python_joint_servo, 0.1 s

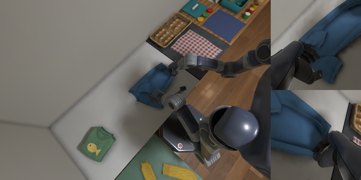R joints 37 14 -74 105 0 -95 46, 378 -70 41, -30 4 -95, 95 -13 -30, 0, tips 12 49 119, 17 58 125, 4 57 125, -12 51 122, -28 53 109. L joints -16 -19 2 127 -6 -76 12, 334 153 68, -9 1 -100, -100 4 9, 31, tips 13 -23 123, 22 -70 126, 3 -69 126, -13 -70 122, -27 -72 109. Torso joints 652. Base. Camera 247 420 930, 27 -23 -94, -72 -69 -4
right.servo_j([0.643, 0.250, -1.292, 1.831, -0.003, -1.661, 0.800])
right.gripper.move(0.000)
right.move_thumb(0.012, 0.049, 0.119)
right.move_index(0.017, 0.058, 0.125)
right.move_middle(0.004, 0.057, 0.125)
right.move_ring(-0.012, 0.051, 0.122)
right.move_little(-0.028, 0.053, 0.109)
left.servo_j([-0.274, -0.332, 0.027, 2.208, -0.108, -1.331, 0.207])
left.gripper.move(0.031)
left.move_thumb(0.013, -0.023, 0.123)
left.move_index(0.022, -0.070, 0.126)
left.move_middle(0.003, -0.069, 0.126)
left.move_ring(-0.013, -0.070, 0.122)
left.move_little(-0.027, -0.072, 0.109)
torso.move(0.652)
base.move(0.000, 0.000, 0.000)

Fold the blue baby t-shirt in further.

right.servo_j([0.641, 0.252, -1.291, 1.831, -0.001, -1.662, 0.801])
right.move_thumb(0.019, 0.072, 0.106)
right.move_index(0.020, 0.037, 0.116)
right.move_middle(0.005, 0.047, 0.120)
left.servo_j([-0.312, -0.491, 0.004, 2.225, -0.187, -1.139, 0.321])
left.move_thumb(0.013, -0.024, 0.123)
left.move_middle(0.004, -0.069, 0.126)
